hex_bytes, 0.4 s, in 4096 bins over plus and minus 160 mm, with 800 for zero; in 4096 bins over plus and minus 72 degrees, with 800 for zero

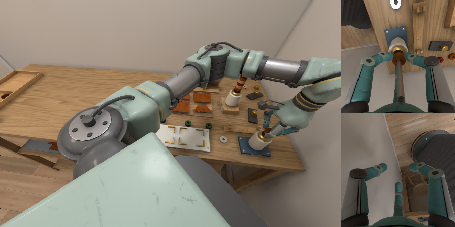R 379 429 -400, 0 100 0, -62 0 79, 56, tips 0 -36 147, 31 18 147, -31 18 147. L 369 410 249, -1 100 3, -22 -3 97, 27, tips 0 24 146, 18 -10 146, -18 -9 146. Base. Head 52 51. Camera 544, 0 77 63, 100 0 0

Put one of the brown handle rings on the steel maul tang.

8008008008008008009BF800800800800800800800800800800800800800800800B118008938058947AD80776A7AD807800800800800800
